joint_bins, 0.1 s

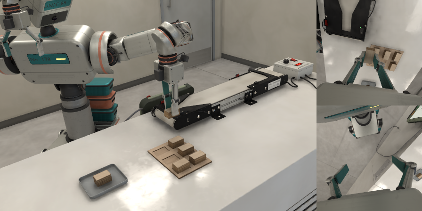R joints 145 10 -75 99 -91 126 -125, 343 6 1154, 0 0 -100, 0 100 0, 144. L joints 7 103 19 91 -121 126 96, 473 642 983, -1 0 -100, 71 71 0, 29. Torso joints 176. Camera 1432 829 1485, -87 -21 -44, -20 98 -8

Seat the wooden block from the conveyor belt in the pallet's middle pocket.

129 128 128 127 128 128 127 255 108 143 133 111 149 111 129 1 127
